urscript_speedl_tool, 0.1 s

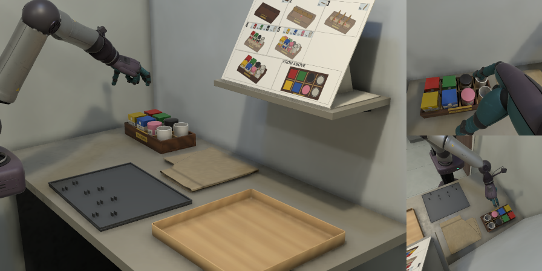R -267 466 2021, -6 85 52, 99 0 11, 96, tips 15 -12 123, 23 101 126, 7 106 126, -10 40 66, -21 39 60. Base. Camera 717, -1 32 95, 100 2 0

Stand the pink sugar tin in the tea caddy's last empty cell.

speedl(in_tool([0.008, -0.005, -0.003, 0.00, 0.00, 0.00]), a=5)
rq_move(0)
set_thumb([0.000, 0.000, 0.000])
set_index([0.000, 0.000, 0.000])
set_middle([0.000, 0.000, 0.000])
set_ring([0.000, 0.000, 0.000])
set_little([0.000, 0.000, 0.000])
set_base([0.000, 0.000, 0.00])
